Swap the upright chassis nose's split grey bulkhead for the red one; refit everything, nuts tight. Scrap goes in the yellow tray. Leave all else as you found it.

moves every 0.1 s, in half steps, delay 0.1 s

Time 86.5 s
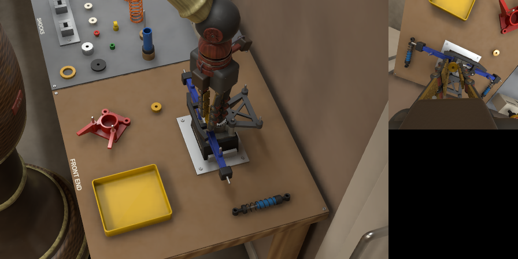C555 R511758447501600500431501572022e429624465

R497496500500410500500
R497496500500394500500
R496496501501392501500
R496496501501392501500
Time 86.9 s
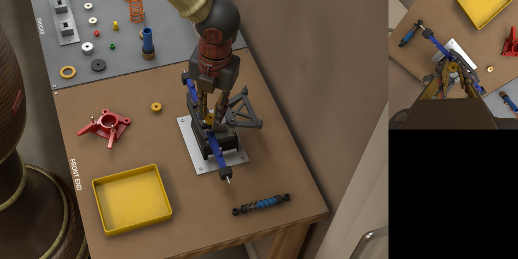C555 R511758447501600500404501528022e429624465

R496496501500392500500
R496496501500392500500
R496496501501390501500
R496496501501392501500
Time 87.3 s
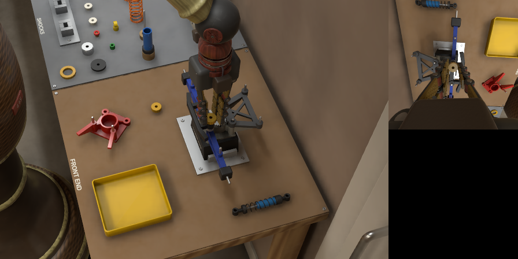C555 R512758447501600500413501451022e429624465

R493496501500392500500
R493496501500392500500
R493496501499392501500
R493496501500392503500
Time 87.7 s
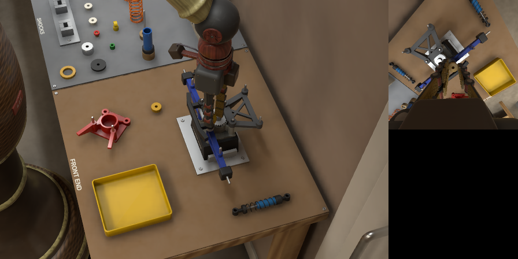C555 R512758447502600500475500403022e429624465

R493496501500390503500
R493496501499390501500
R493496501499392501500
R493496499499392501500
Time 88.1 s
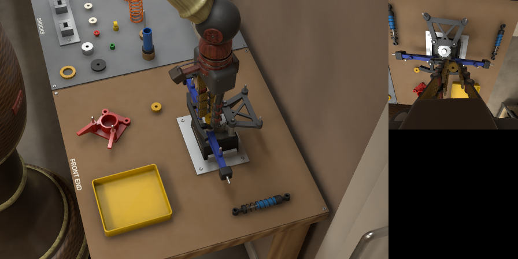C555 R512758447502600500552499415022e429624465

R493496499499392501500
R493496499499392501500
R493496499500392500500
R493496499500390500500
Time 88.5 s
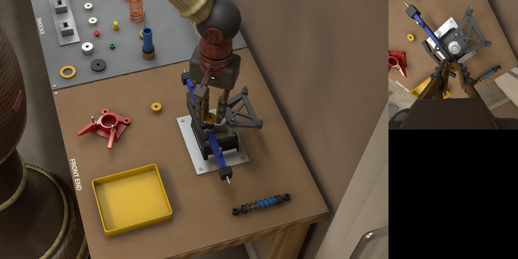C555 R512758447501600500598499478022e429624465

R496496499499396501500
R496496499499422501500
R496496499500448500500
R496494499500462500500
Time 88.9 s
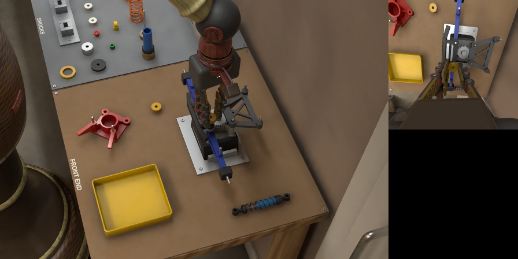C555 R512758447501600500588499547022e429624465

R496494499500464500500
R496494499500464500500
R497496497500468500500
R499496499500480500500
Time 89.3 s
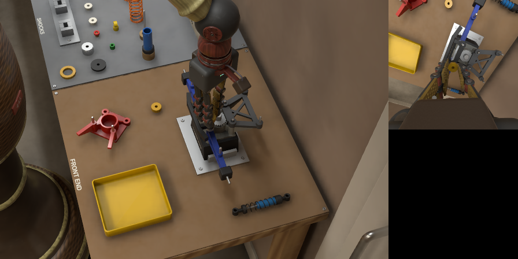C555 R511757447501600500571499570022e429624465

hold
hold
hold
R497482497
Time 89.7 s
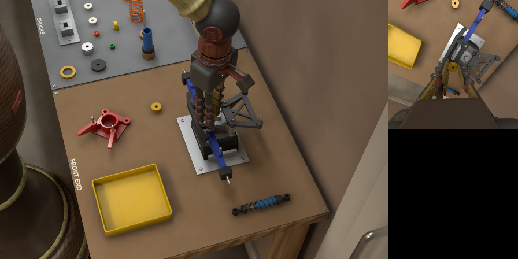C555 R511757447501600500565499576022e429624465

R497468489500504500500
R494472463500510500500
R491488435501518501500
R491510412501528501500
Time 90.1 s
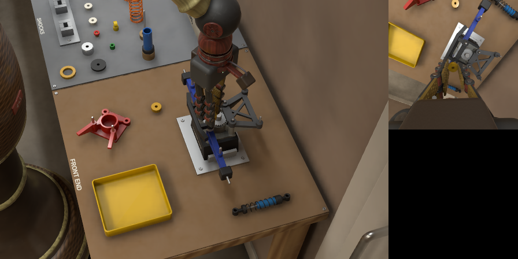C555 R511753444501600500567500574022e427622464

R493524402500538500500
R491538404499544499500
R493544408499546499500
R491554418497548500500
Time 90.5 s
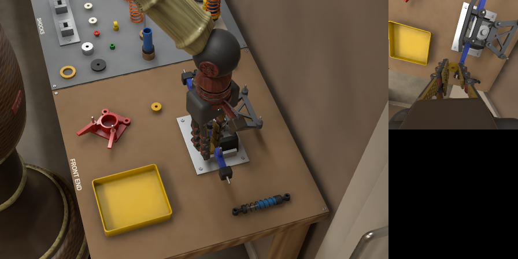C555 R510758424501600501584499554022e429627454

R493560425497548500500
R494570435499544499500
R494576446499538499500
R496572465499530499500
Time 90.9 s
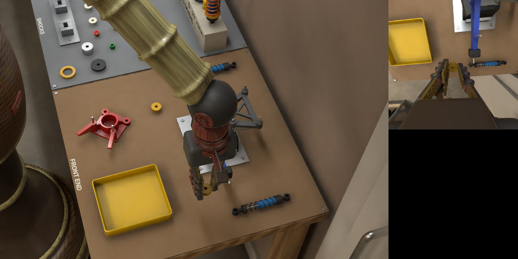C555 R509772407500600501597499523022e433638443

R497560480499520499500
R497542494499512499500
R496524501499506499500
R497508503
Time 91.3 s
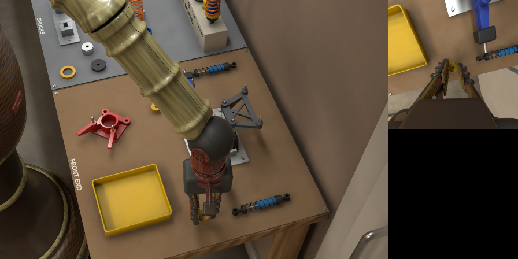C555 R509785401501600501600499506022e437648438

hold
hold
hold
hold
R499496504
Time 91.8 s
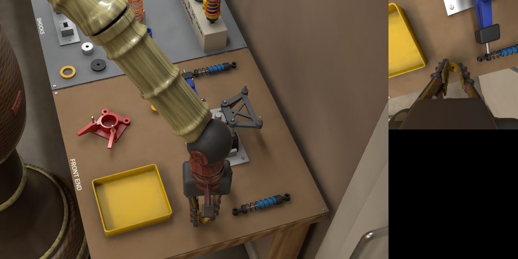C555 R508787401501600500600499505022e437649438

R500496506
hold
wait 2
R497498503
R497504503
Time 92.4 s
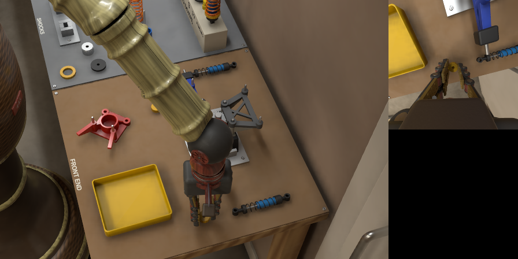C555 R509787402501600500600499505022e437649438

R497508503
R499506504
R500504503
R499502501
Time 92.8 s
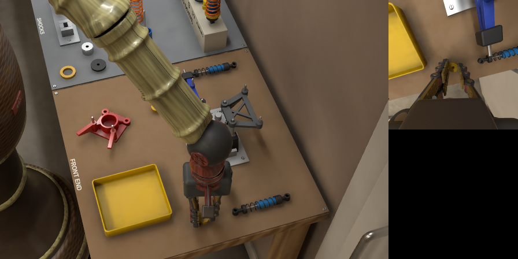C555 R509789402501600501600499505022e438650438

R497502503
R497502503
hold
hold
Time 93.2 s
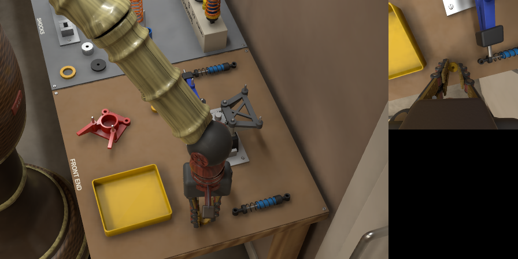C555 R509789402501600500600499505022e438650438

R497500503500500500515
hold
hold
hold
hold
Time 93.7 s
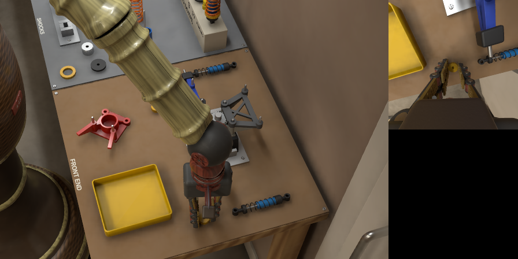C555 R509790402501600500600499505026e438650438

R499494501
hold
hold
hold
R499474501500500500518
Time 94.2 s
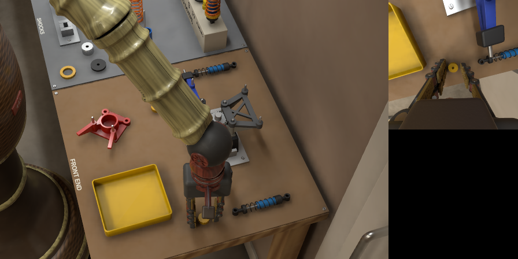C555 R509790402501600500600499505037e438650438

R499448504
R499418513499498499500
R493408527499494501500
R494406545499490501500
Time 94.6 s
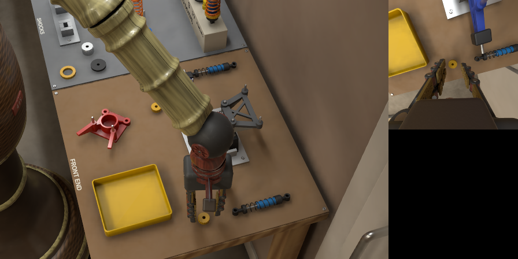C555 R509781403501600500600499506041e435644440

R496416564501488501500
R496430578501488501500
R496442586500486500500
R495454593500486500500
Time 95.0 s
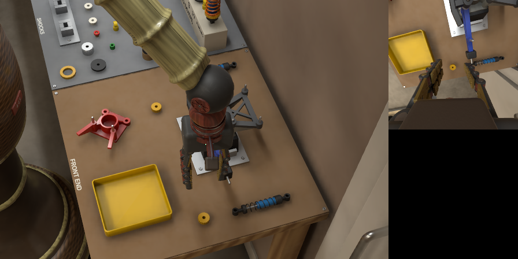C555 R508763415501600500599499514055e430630449

R493460598501486501500
R493470600501486501500
R495480599501488501500
R495494591501490501500
